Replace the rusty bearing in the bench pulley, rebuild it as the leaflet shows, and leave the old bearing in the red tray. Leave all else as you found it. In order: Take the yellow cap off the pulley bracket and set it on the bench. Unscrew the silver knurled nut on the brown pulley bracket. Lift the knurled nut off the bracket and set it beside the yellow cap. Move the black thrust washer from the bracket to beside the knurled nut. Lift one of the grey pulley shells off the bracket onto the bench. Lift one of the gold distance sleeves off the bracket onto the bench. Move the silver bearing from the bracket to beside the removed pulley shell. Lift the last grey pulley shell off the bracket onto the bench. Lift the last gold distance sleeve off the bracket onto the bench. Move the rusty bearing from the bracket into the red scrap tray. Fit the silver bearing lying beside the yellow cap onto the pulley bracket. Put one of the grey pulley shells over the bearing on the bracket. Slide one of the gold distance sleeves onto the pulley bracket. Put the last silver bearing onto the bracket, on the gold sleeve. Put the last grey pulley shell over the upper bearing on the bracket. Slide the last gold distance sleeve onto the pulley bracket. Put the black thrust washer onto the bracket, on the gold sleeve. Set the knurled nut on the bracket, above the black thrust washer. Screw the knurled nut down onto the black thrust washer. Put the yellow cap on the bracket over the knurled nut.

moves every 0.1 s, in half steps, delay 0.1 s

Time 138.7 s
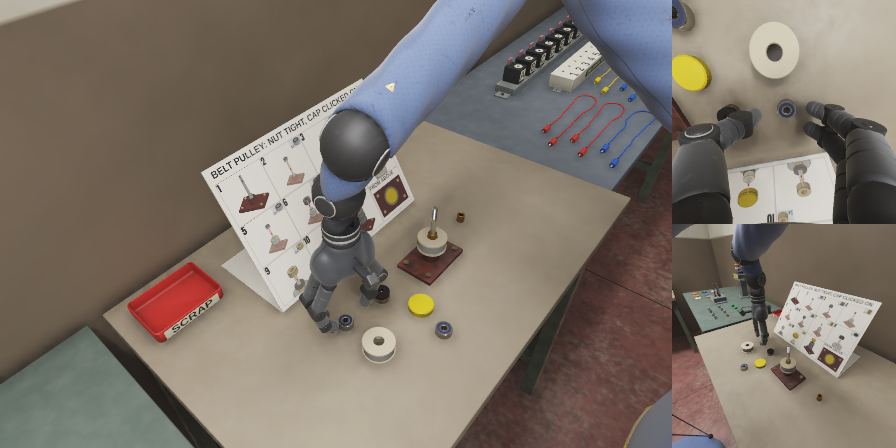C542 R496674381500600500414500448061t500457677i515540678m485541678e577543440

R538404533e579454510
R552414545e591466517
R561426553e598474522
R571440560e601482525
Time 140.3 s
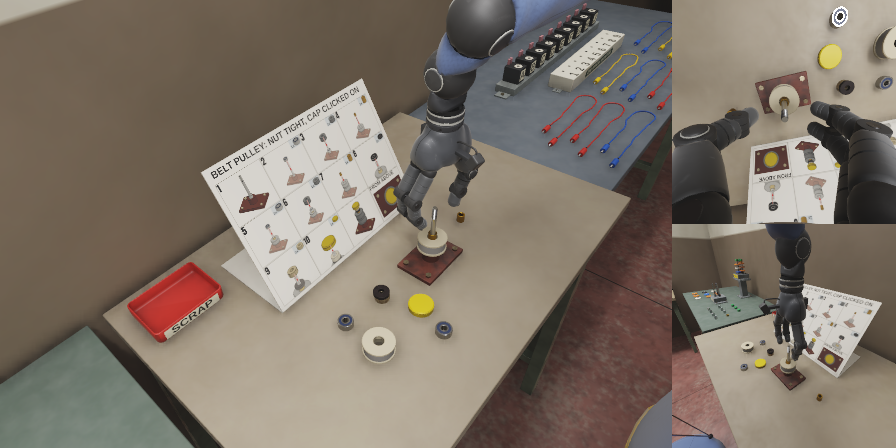C542 R539655418500600500414500448067t500455677i515544678m485544678e637540456

R500574497e480542523
R502554496
R502532496t500504500i500496500m500496500
R500514497t500503500i500498500m500498500
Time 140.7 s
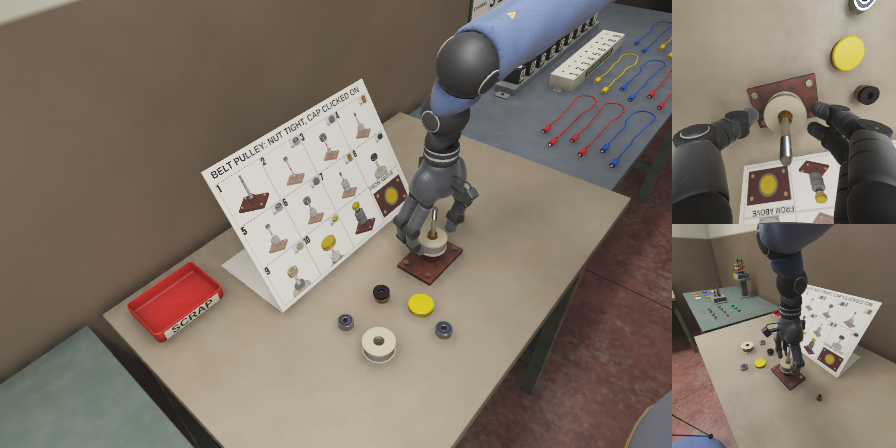C542 R539671418500600500414500448067t500455677i515544678m485544678e632547460

R500504497t500507499i500495500m500495500
Rt500502500i500499500m500499500
R500498497t500506499i500495500m500495500
Rt500503500i500497500m500497500
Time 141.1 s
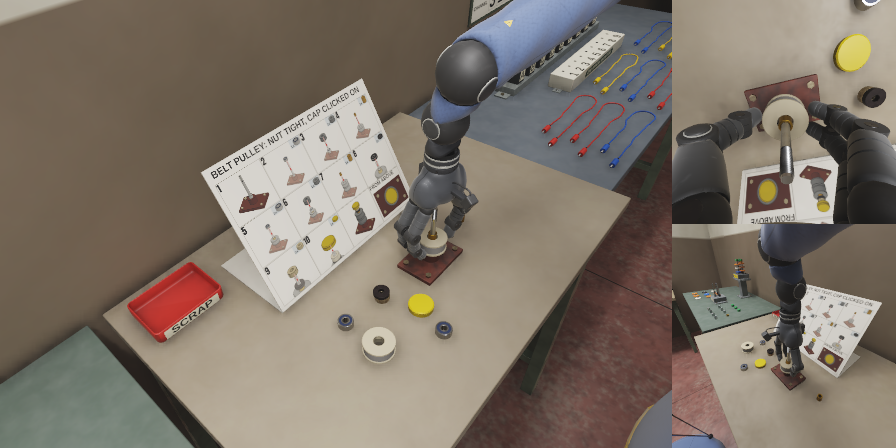C542 R539673418500600500415500448058t500460676i515540678m485541678e632549460

Rt500505500i500495500m500495500
Rt500499500i500495500m500495500
Rt500499500i500495500m500495500
Rt500503500i500498500m500499500
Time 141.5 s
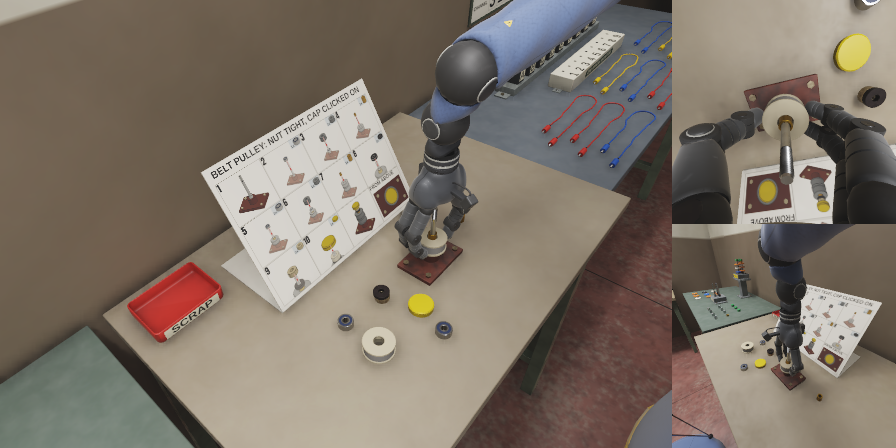C542 R539673418500600500415500448052t500462676i515536678m485536678e632549460

Rt500510498i500496499m500496499
Rt500516497i500493498m500493498
Ri500491498m500491498
Rt500514497i500489498m500489498
hold
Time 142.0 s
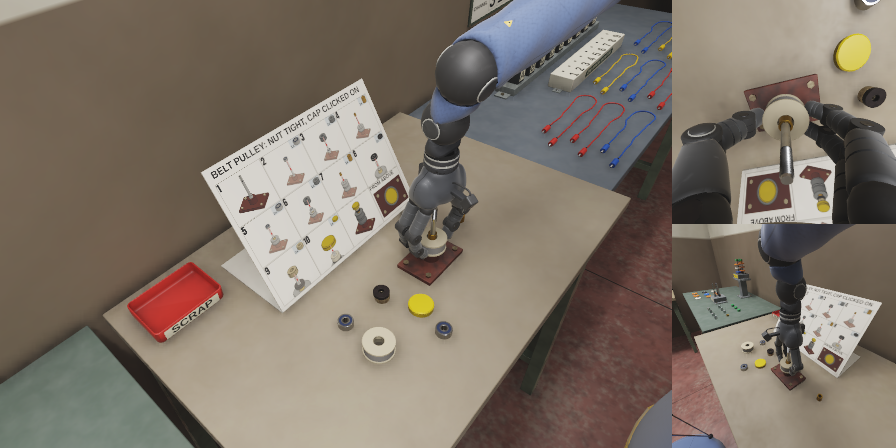C542 R539673418500600500415500448048t500465676i515535678m485535678e632549460

hold
R500480497
R500460497
R502434496e523474487
R502416496e528464480
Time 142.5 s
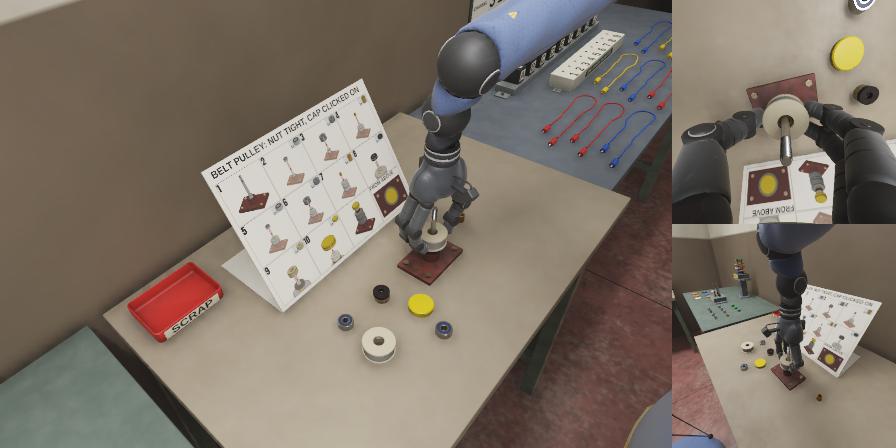C542 R539668418500600500415500448048t500465676i515535678m485535678e633547460

R500404497e528460477
R499408496e527464479
R497418494e519468480
R498432486e511472482
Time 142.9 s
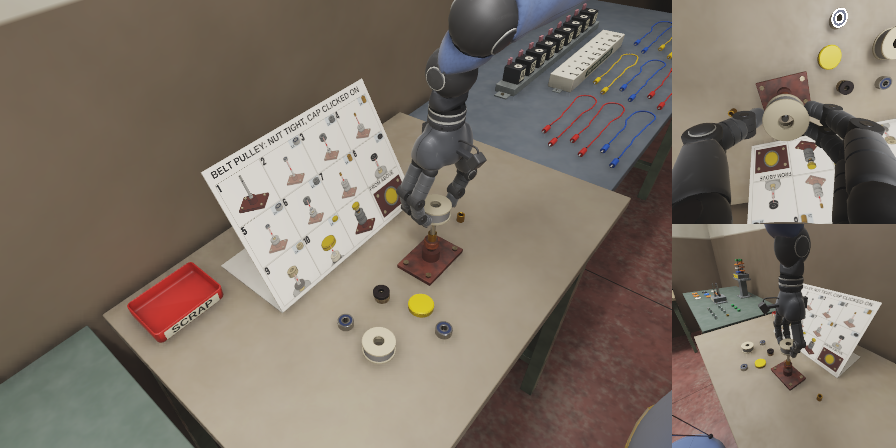C542 R539650418499600500415499448048t500465676i515535678m485535678e639539455

R492448459e491470481
R482460427e469468477
R478476401e450470475
R476488390e440474476
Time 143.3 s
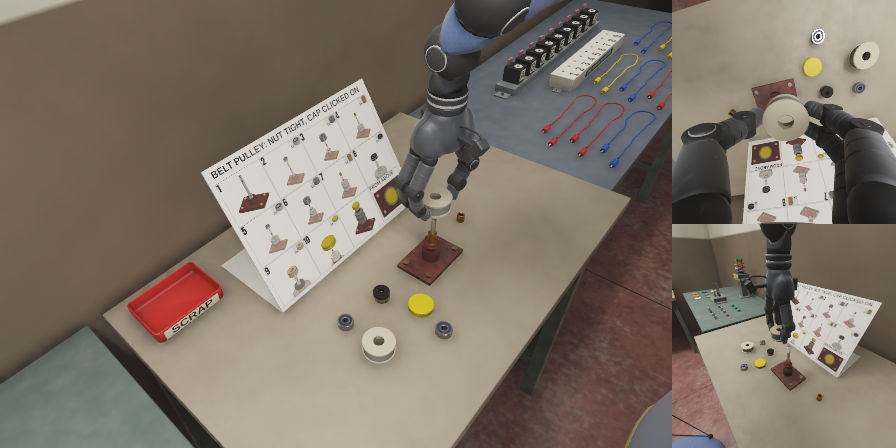C542 R537640408500600500414500448048t500465676i515535678m485535678e637532450

R476500387e430478477
R476510387e425484476
R476522390e420490478
R477532391e415498477
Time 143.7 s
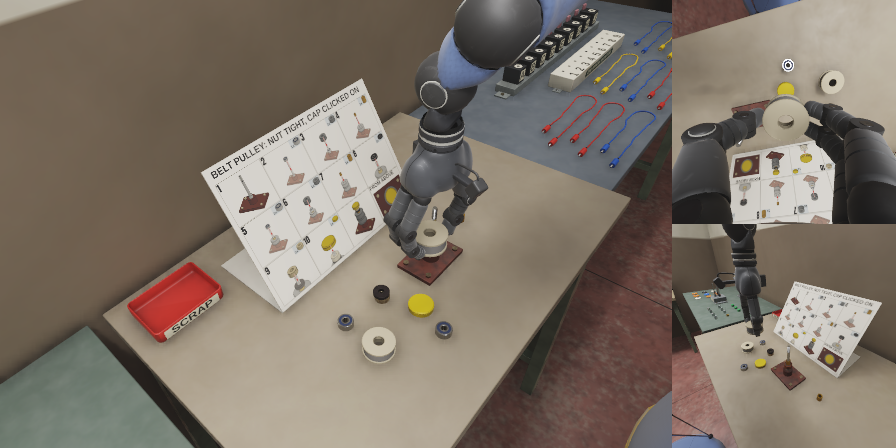C542 R531641385500600501414501448048t500465676i515535678m485535678e621525443

R477542394e406504477
R478552398e403512477
R479564408e399522478
R481576420e399532481
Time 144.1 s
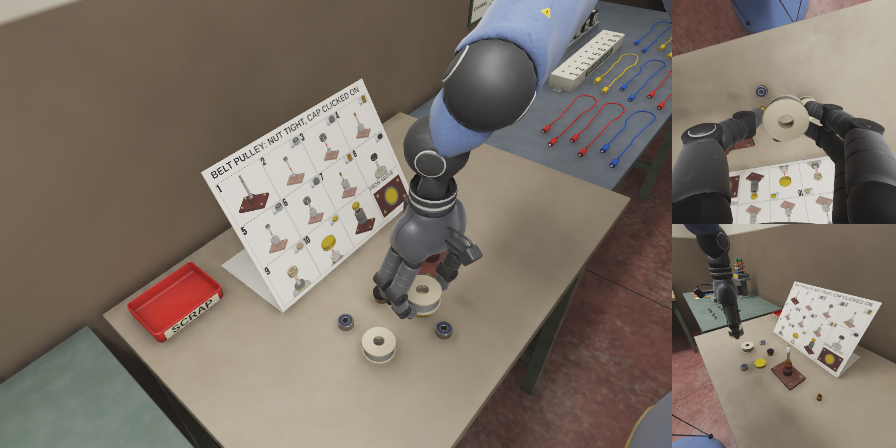C542 R526651364500600501414501448048t500465676i515535678m485535678e600524437

R486590434e400546488
R490598450e405556494
R495596467e421562502
R497586481e440560508
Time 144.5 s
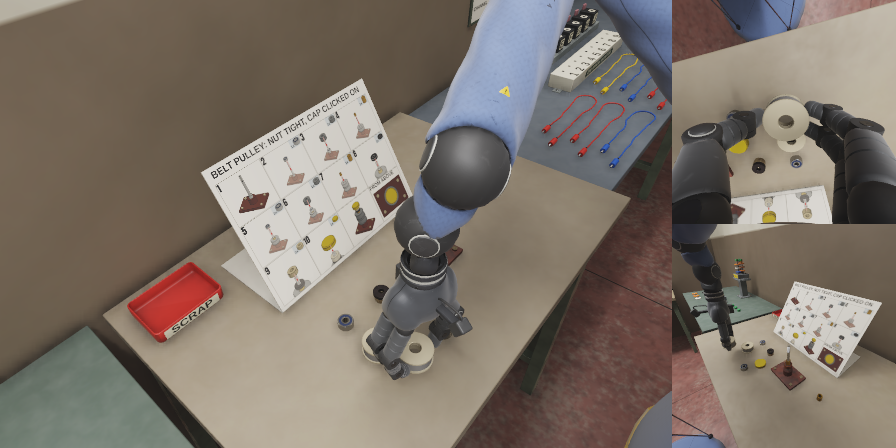C542 R523670352501600501415501448048t500465676i515535678m485535678e578531432

R499562493e464548511
R500538497499500501500t500510497i500492498m500492498e482530510
R501516499t500503499i500497499m500497499
R502506496t500499500i500501500m500501500
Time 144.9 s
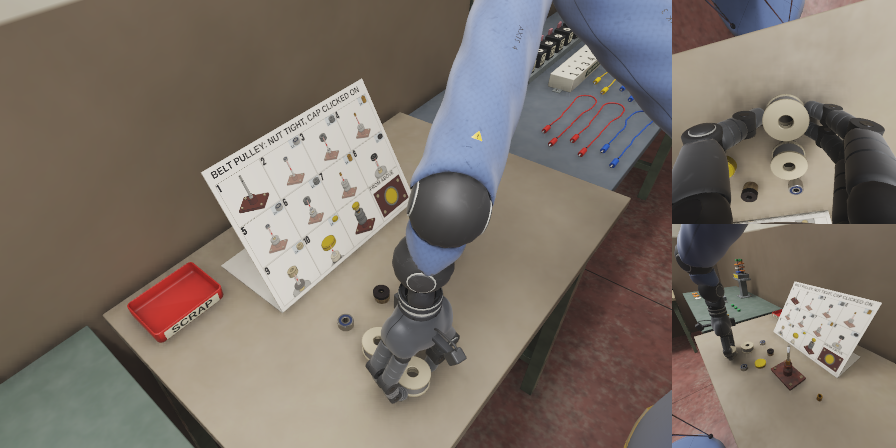C542 R523682351500600500414500448049t500464676i515536678m485535678e568540432

Rt500498500i500502500m500502500
Rt500497500i500504500m500504500
Rt500496500i500505500m500505500
Rt500493500i500507500m500506500
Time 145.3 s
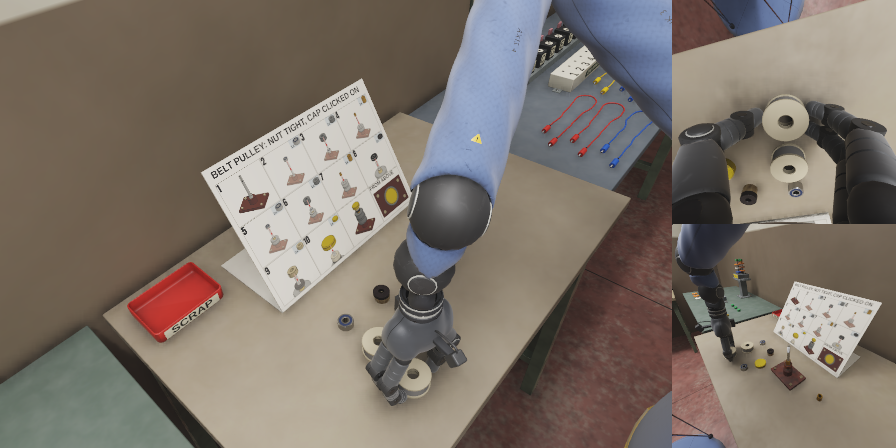C542 R523682350500600500415500448054t500461676i515538678m485538678e567541432

Ri500505500
Ri500503500
R500492497
R500476497
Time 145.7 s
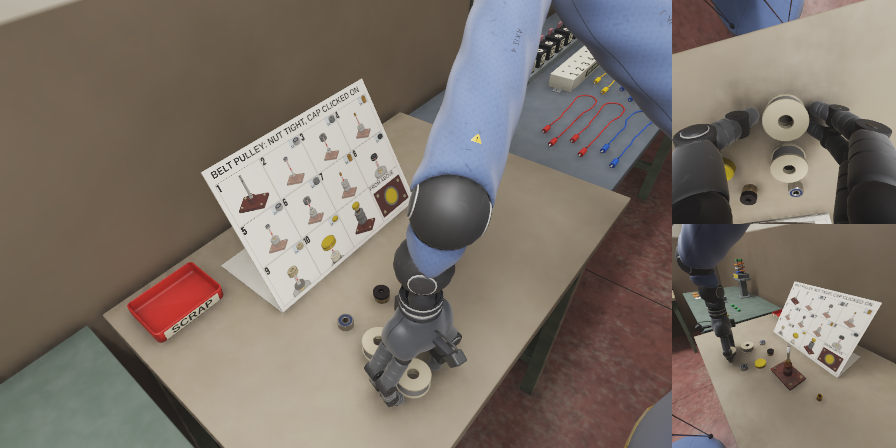C542 R523682350500600500415500448065t500455676i515543678m485543678e567541432

R500454500t500506500i500494500m500494500
R503426503t500512500i500488500m500488500
R505408512t500512500i500488500m500488500e570448506
R510402529t500512500i500488500m500488500e589446511
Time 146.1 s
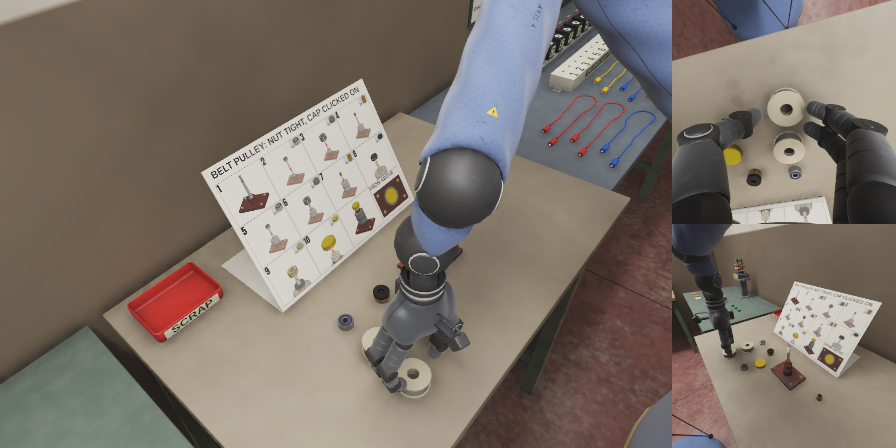C542 R523671351500600500415500448051t500463676i515537678m485536678e573536433

R513408547t500512500i500488500m500488500e598460522
R515420564t500502500i500498500m500498500e603476533
R517432579t500501500i500499500m500499500e604486535
R520446587t500501500i500499500m500499500e602494535
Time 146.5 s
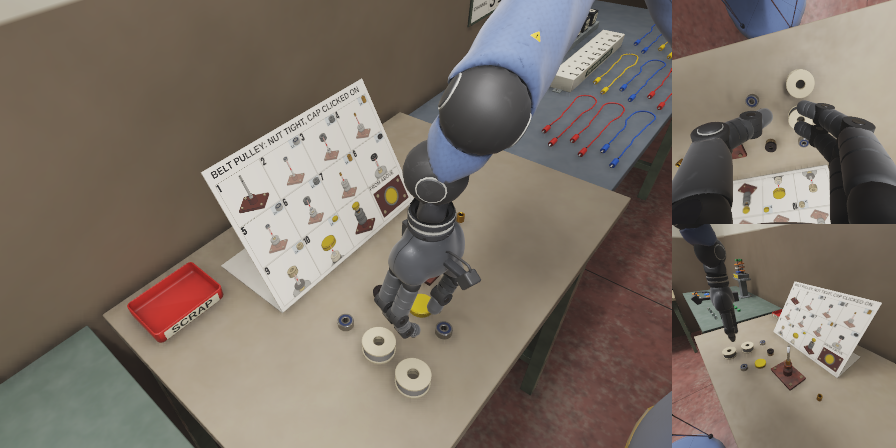C542 R526653363499600499415499448032t500473676i515527678m485526678e594526436

R522454593t500505499i500495499m500495499e599502535
R522464596t500504500i500495500m500495500e590510534
R522470599i500498500m500498500e586514533
R525480602t500499500e581518530
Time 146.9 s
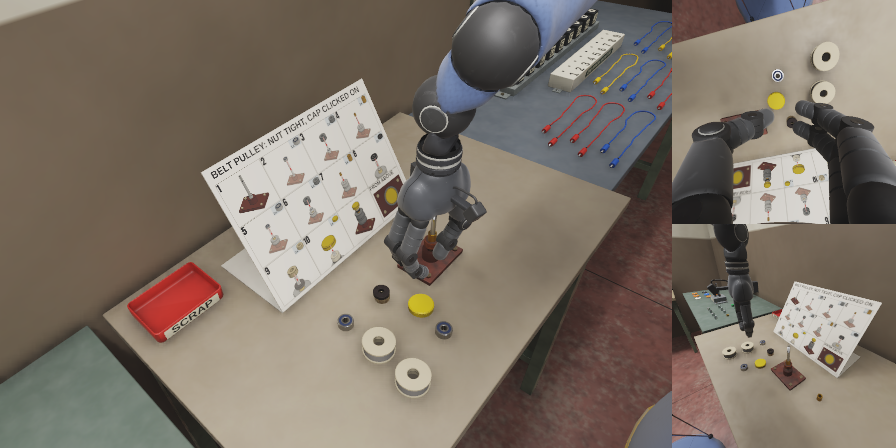C542 R531644383500600499415499448025t500476676i515523678m485523678e615526443

R526486603t500501500i500499500m500499500e576522528
R526494603t500500501e569526526
R523500600t500502500e562530524
R520508590t500501500e550530522
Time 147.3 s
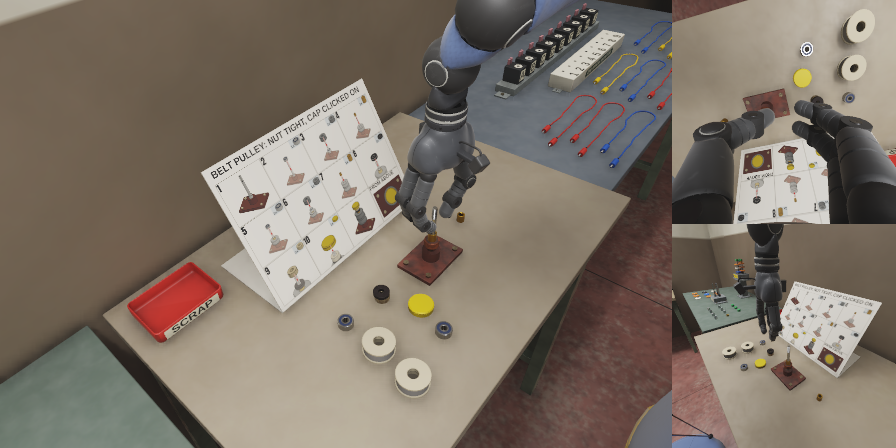C542 R537642407500600498415499448024t500476677i515522678m485522678e636532451

R518518573
R509528543
R505542517
R500560503
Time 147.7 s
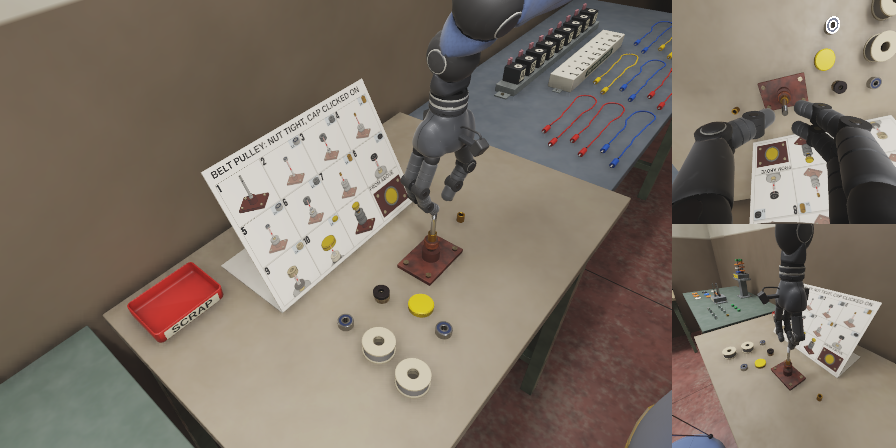C542 R540647418500600499415499448023t500477676i515522678m485522678e641537454

R500576497e479534519
R500578497e479534519
R500566497e482534519
R500544497
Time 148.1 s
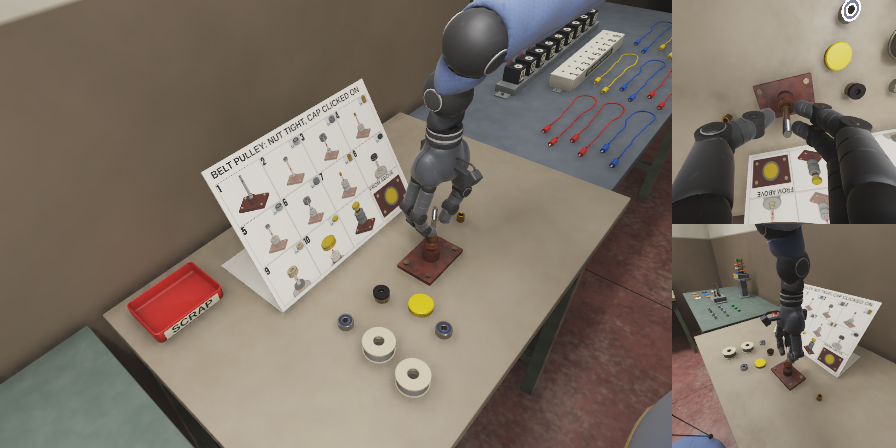C542 R540662418500600500414500448023t500477676i515522678m485522678e636543457

R502524496t500504500i500496500m500496500
R502510496
Rt500501500i500500501m500500501
Rt500503499i500498499m500498499
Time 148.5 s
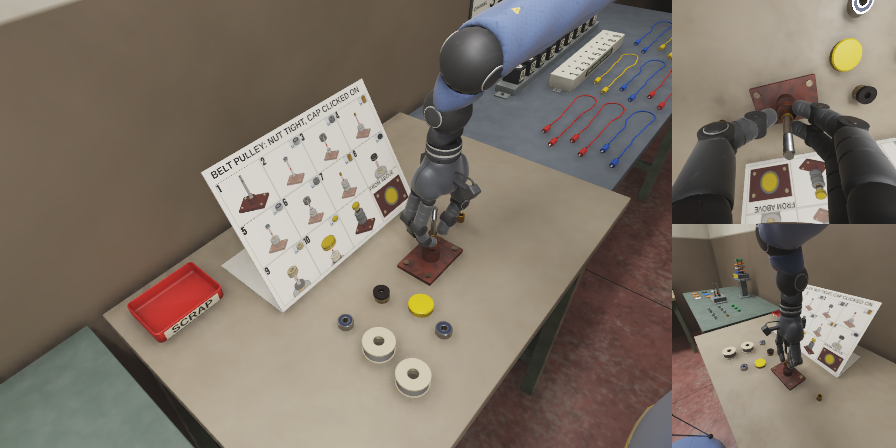C542 R540668418500600500415500448017t500480676i515519678m485519678e634546459

Rt500501500i500499500m500499500
R500498497t500503499i500497499m500497499
Rt500503500i500496500m500496500
Rt500504500i500496500m500496500
Rt500503501i500496501m500496501
Rt500503501i500496501m500496501
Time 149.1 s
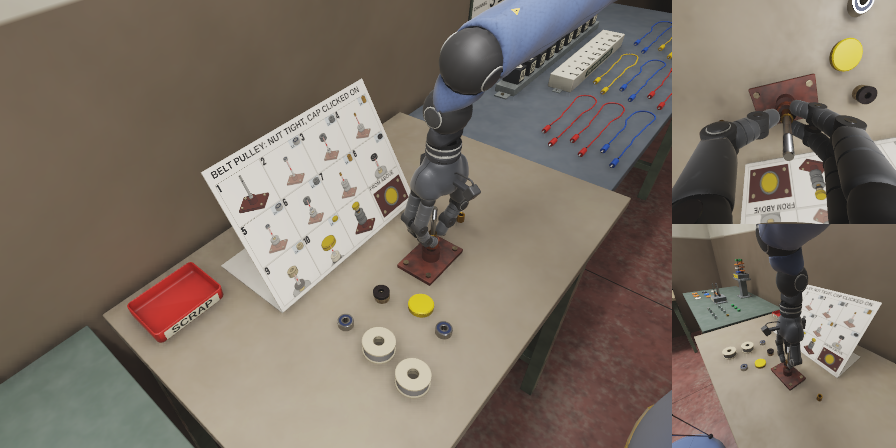C542 R540668418500600500415500448010t500483676i515516678m485516678e634547459

Rt500499500i500495500m500499500
Ri500494500
Rt500502499i500498499m500497499
Rt500507499i500498499m500495499
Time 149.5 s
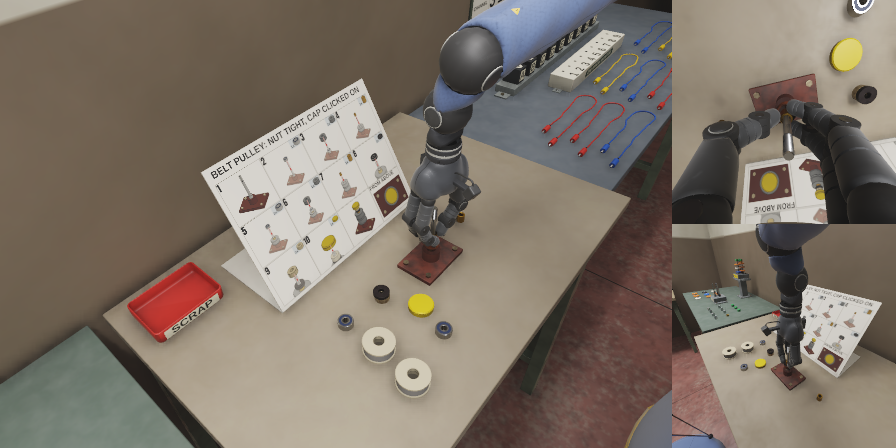C542 R540668418500600500415500448007t500483677i515512679m485514678e634547459

Rt500508498i500498498m500494498
hold
Ri500496498m500494498
hold
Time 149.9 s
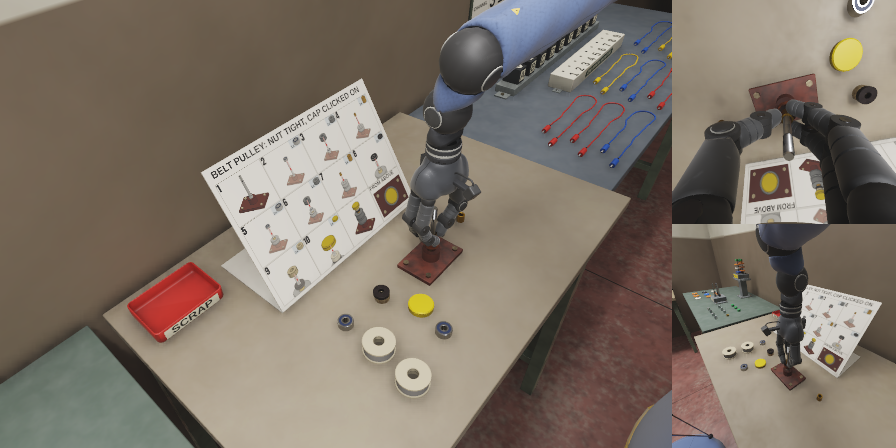C542 R540668418500600500415500448004t500486677i515512678m485513678e634547459

hold
R500482497
R500464497
R500440497e520476487
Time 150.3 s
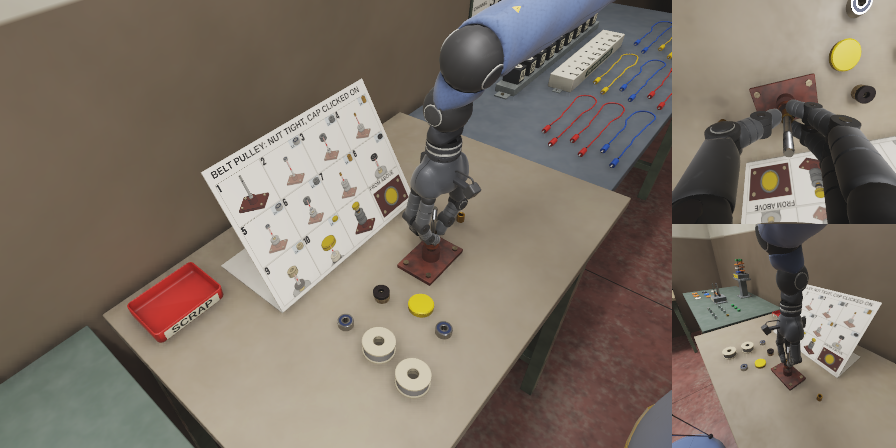C542 R540666418500600500415500448004t500486677i515512678m485513678e635546459

R500424497e524466481
R500414497e527464479
R499418496
R492432488t500507497i500495498
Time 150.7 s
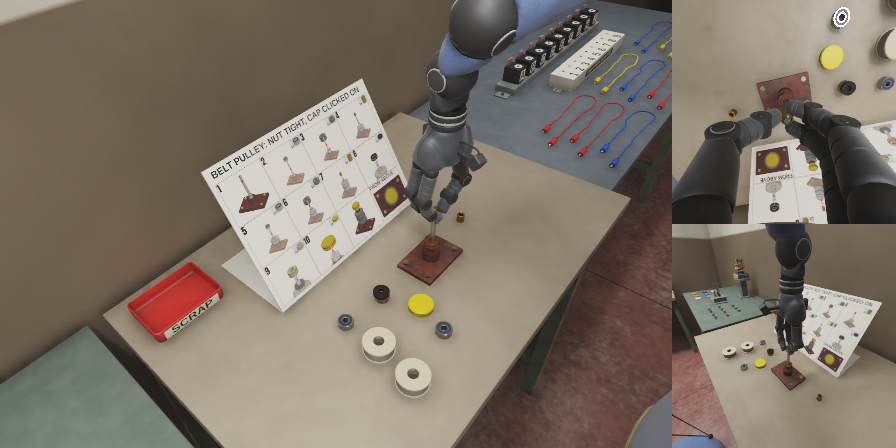C542 R540651418500600500415499448004t500486677i515512678m485513678e639539455

R483448478i500494498m500493497
R464462457t500508497e459470478
R445470434e435466473
R432482419e415470472
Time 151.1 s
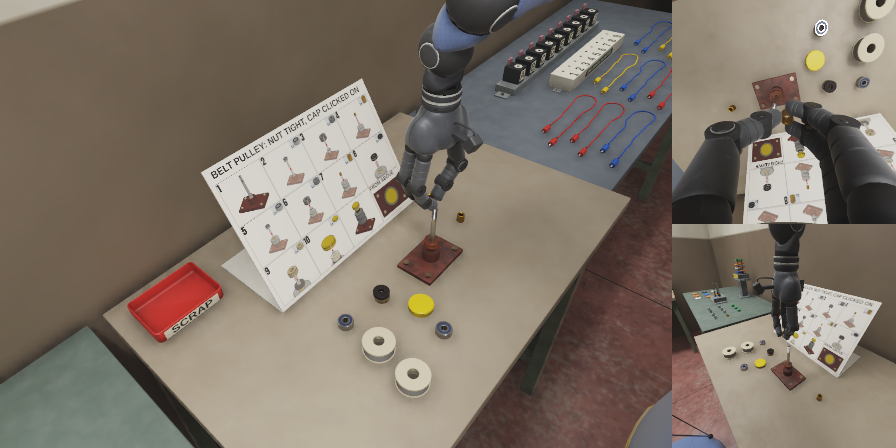C542 R534641413500600500415500448003t500486676i515511678m485512678e637533451

R429492416e409480471
R429500416e408486473
R431506417e407492471
R432514416e407496471
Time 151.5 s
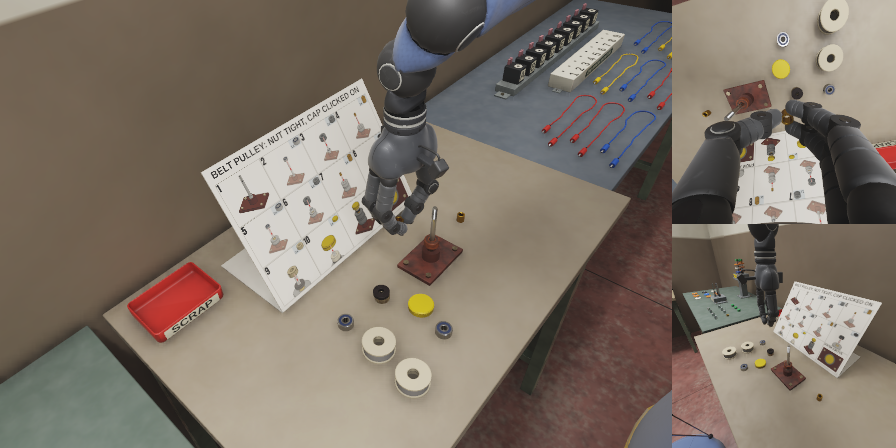C542 R517640394501600500415501448003t500486676i515511678m485512678e611526442

R430520417e405504470
R430528417e402510470
R433534420e405516470
R437544425e405522470
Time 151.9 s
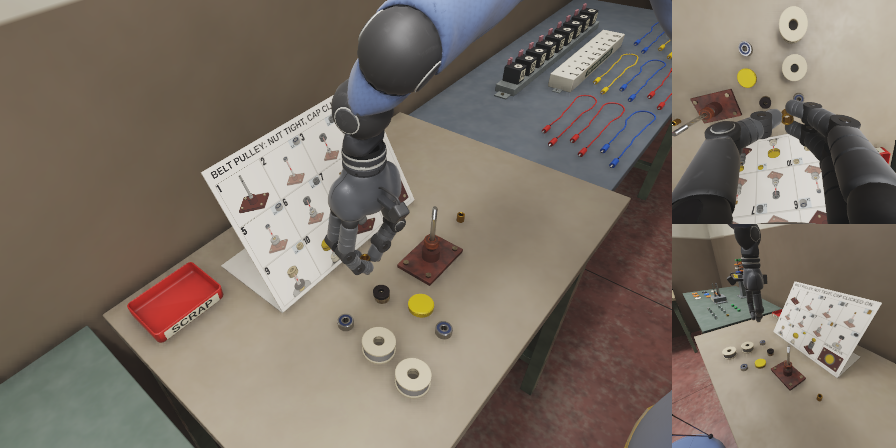C542 R504645379501600500414501448003t500486676i515511678m485512678e595525436

R440552428e407530471
R444562435e409538474
R450574442e413546479
R461588454e420556486
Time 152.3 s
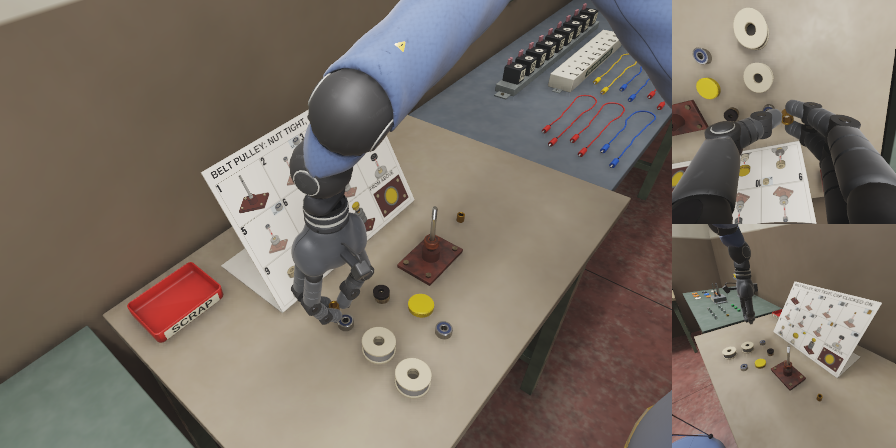C542 R492657365501600500415501448003t500486676i515511678m485512678e575530429

R471594465e430560494
R484588479e448558502
R493576490e463550507
R500552497
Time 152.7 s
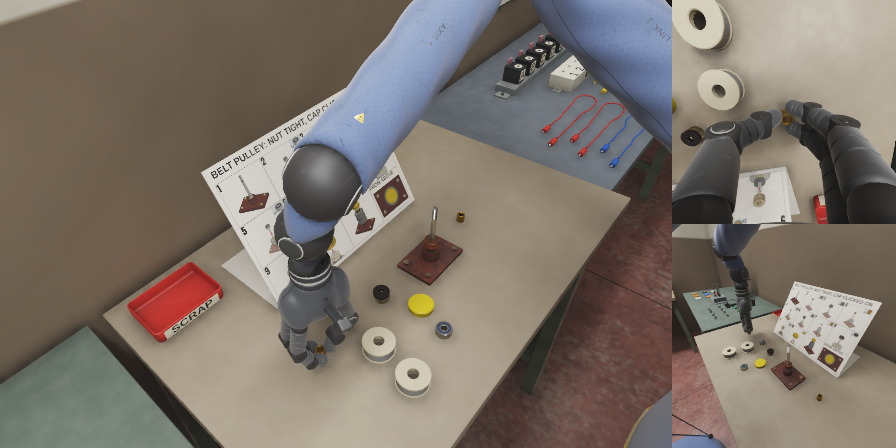C542 R486676359501600500415501448003t500486676i515511678m485512678e559541426

R500530497t500507497
R500512500t500503498i500498499m500497498
R501506499t500496500i500505500m500504500
Rt500492500i500510500m500508500
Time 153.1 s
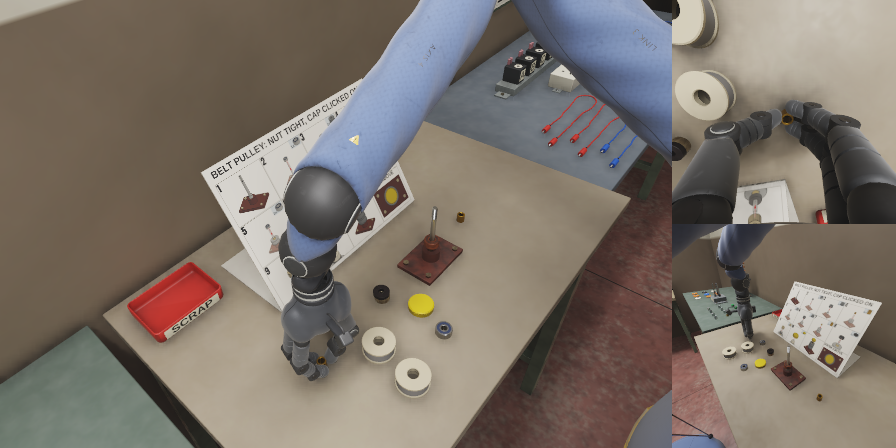C542 R486682359500600500415500448004t500486676i515511678m485513678e556546427

R500500497t500491500i500510500m500509500
Ri500508500
Rt500497500i500503500m500503500
R500494497t500496500i500504500m500504500
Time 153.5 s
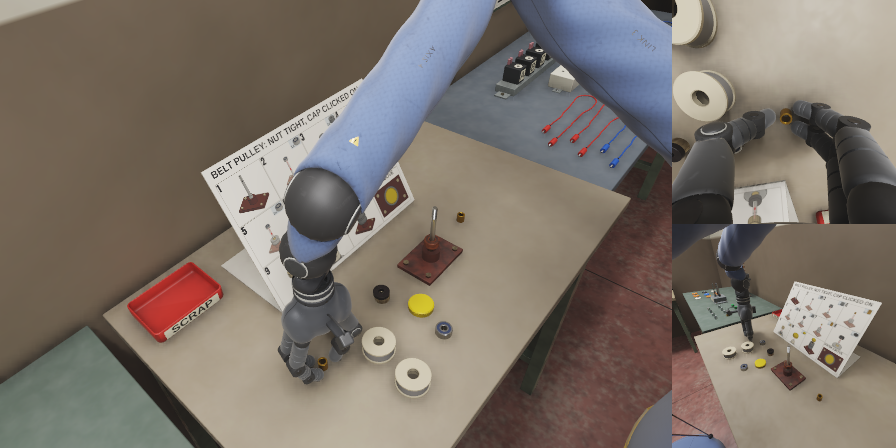C542 R486683359500600500415500448022t500477676i515521678m485521678e556546427

R501478499t500492500i500508500m500508500
R501456499
R511428501e535460500
R522408504e551446503
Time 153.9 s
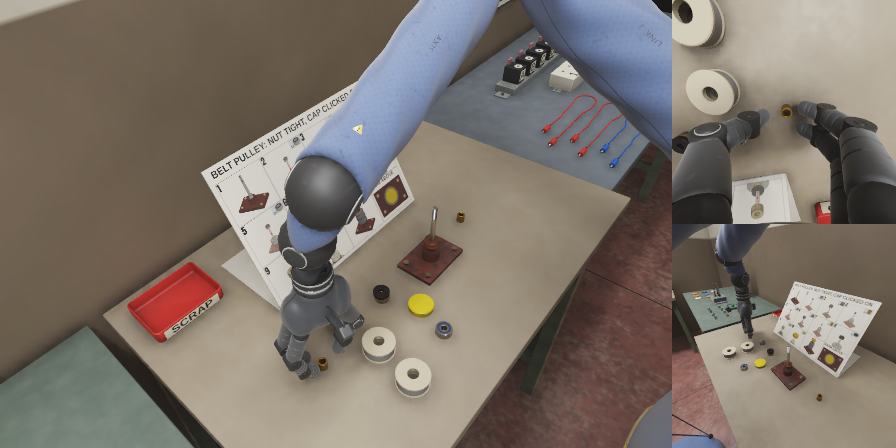C542 R486677359500600500414500448036t500470676i515528678m485528678e558544427

R542404513e567446512
R557410524e581452524
R570424536e590460531
R577434543e597468536
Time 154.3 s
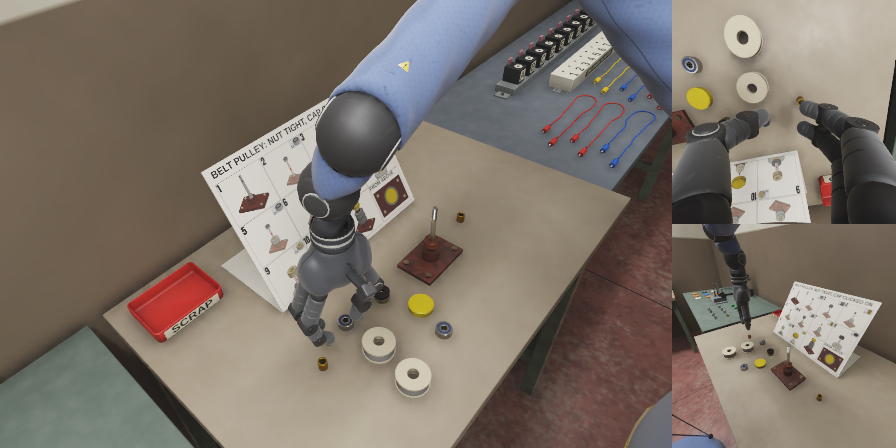C542 R498656364499600500414499448038t500469676i515530678m485530678e577530431

R581444551e603478542
R581454559e606486542
R579462566e607494544
R577470573e608502542
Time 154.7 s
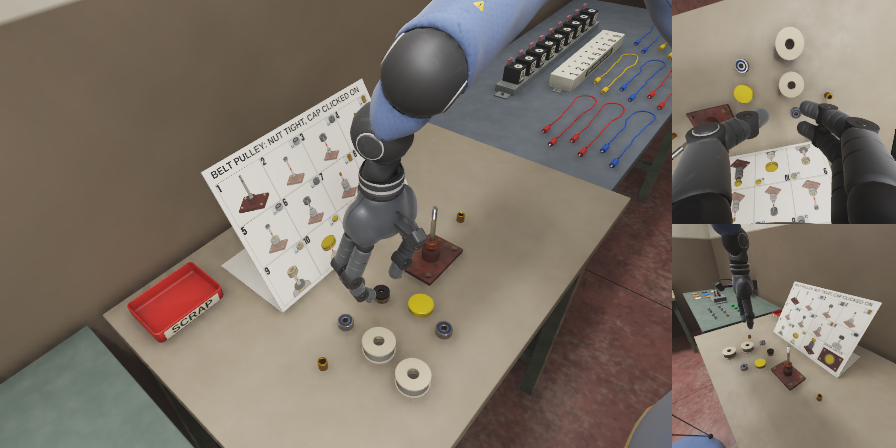C542 R512647375499600500415499448038t500469676i515530678m485530678e594527437

R572476580e607510541
R568482584e603516539
R563486591e599520538
R558492594e593524534
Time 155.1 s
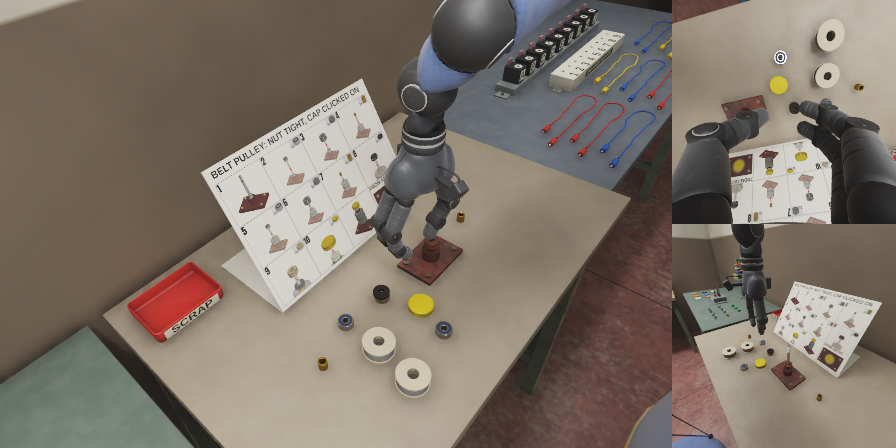C542 R528642392499600499415499448038t500469676i515530678m485530678e617528445

R550500597e585530531
R541506595e572534529
R530514584e551534524
R518522562e530528519
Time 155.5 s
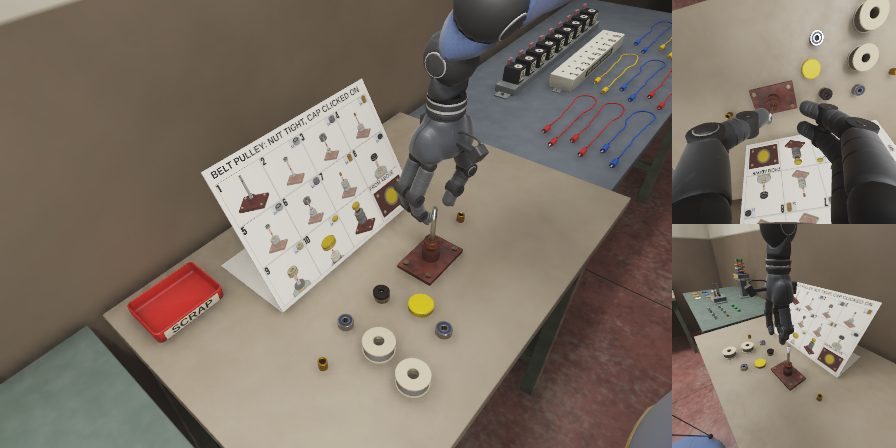C542 R538643412499600499415499448038t500469676i515530678m485530678e636534452

R508534533
R501546510
R499566499
R500580497e476540521
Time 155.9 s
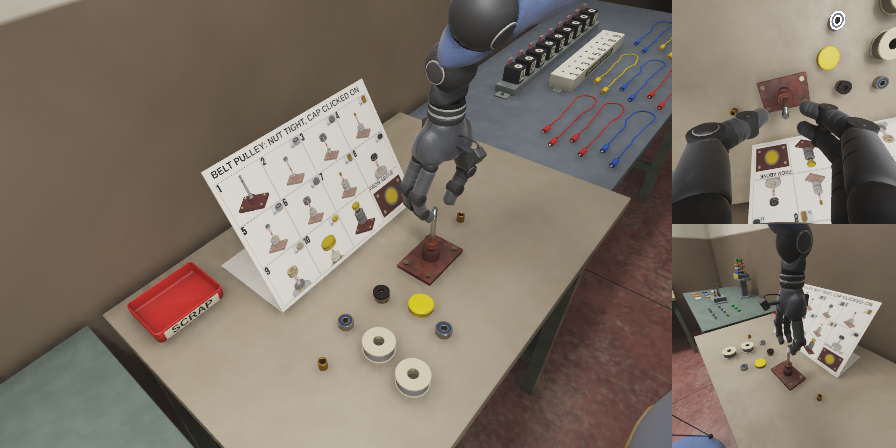C542 R539652418500600499415500448038t500469676i515530678m485530678e639539455

R501582499e478540520
R500574497e481538520
R500552497
R500532497t500503500i500497500m500496500
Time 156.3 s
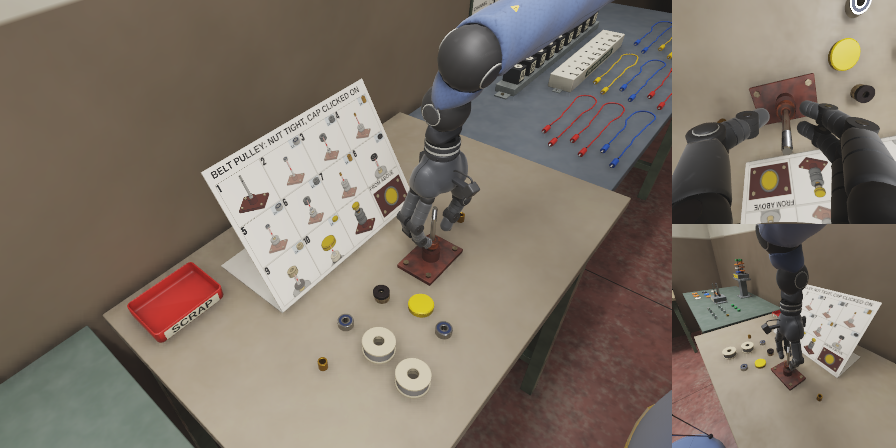C542 R539668418501600499415500448038t500469676i515530678m485530678e634547459

R502514496t500504500i500496500
R502506496t500504500i500496500m500496500
Ri500499500
Ri500499500
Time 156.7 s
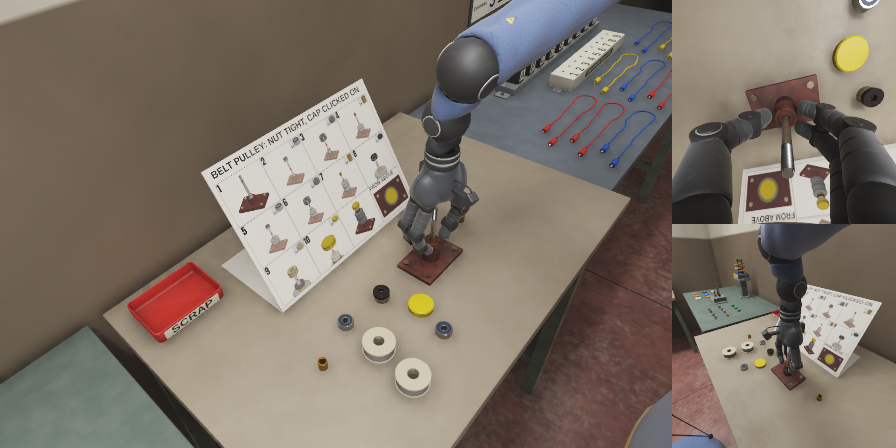C542 R539672418500600500415500448029t500473676i515526678m485525678e632549461

Rt500502500i500498500m500498500
Rm500497500
Rt500504500i500496500m500495500
Rt500504500i500496500m500495500
Rt500504500i500496500m500495500
Rt500499500i500496500m500501500
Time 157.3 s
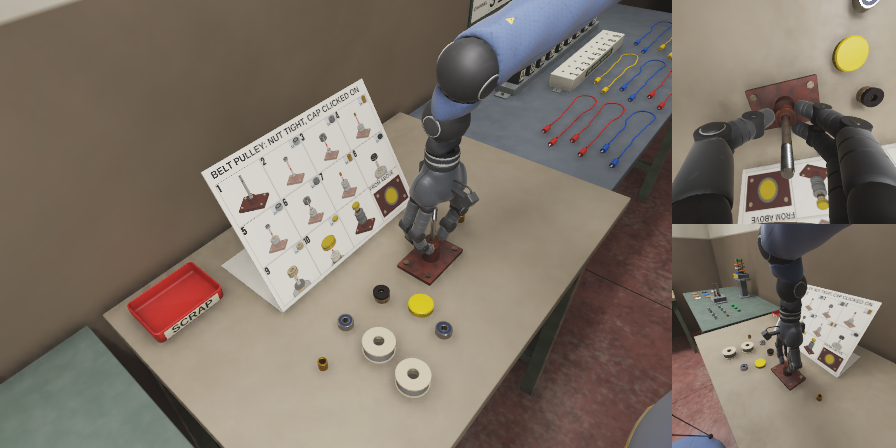C542 R539672418500600500415500448023t500476676i515522678m485522678e633549461

Rt500502499i500499500m500498499
Rt500506498i500498499m500495498
Rt500508498i500498499m500494498
hold
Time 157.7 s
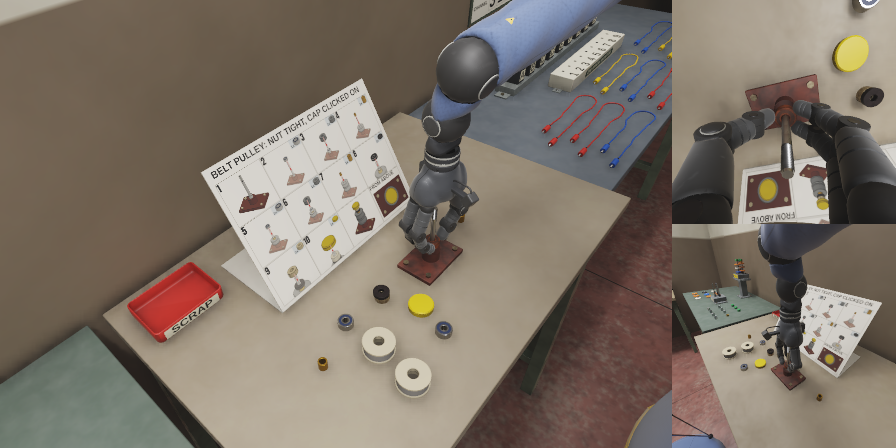C542 R539672418500600500415500448021t500477676i515521678m485521678e633549461

Ri500496498m500494498
hold
Ri500496499
R500494497
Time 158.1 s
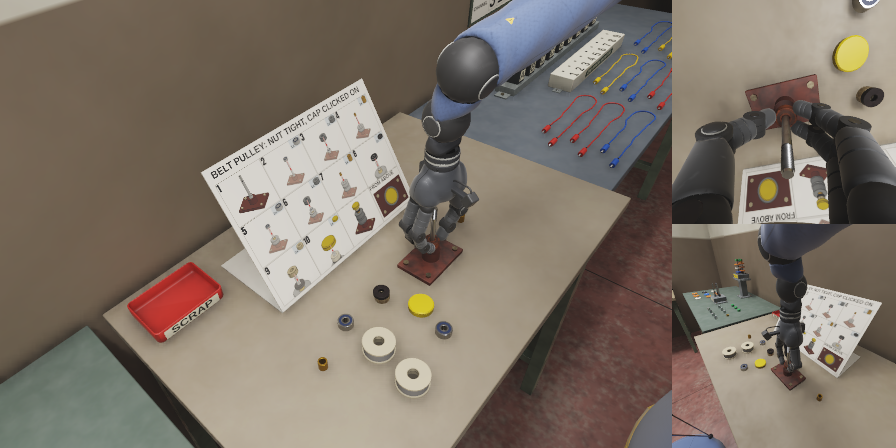C542 R539672418500600500415500448020t500478676i515521677m485521678e633549461

R500482497
R500464497
R500440497e520474487
R500422497e525464480
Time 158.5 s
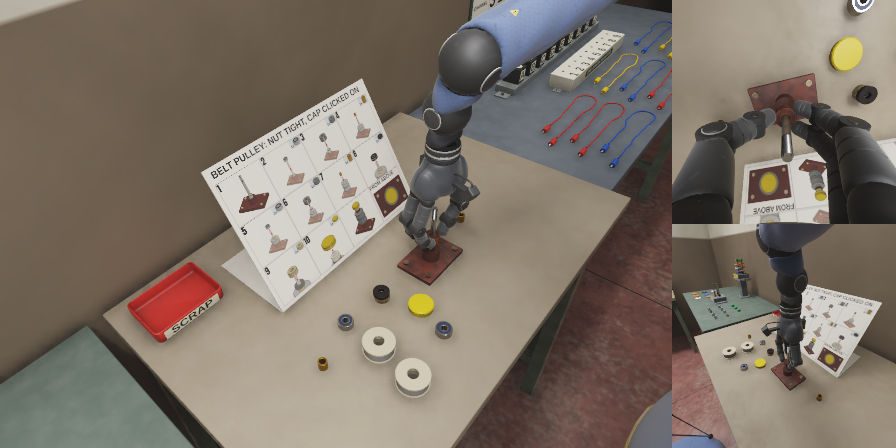C542 R539667418500600500415500448021t500478676i515521678m485521678e634548460

R500410497e527462479
R500412497t500507497i500495498m500493498e525468480
R500428497t500508497m500492498
R497450497i500494498
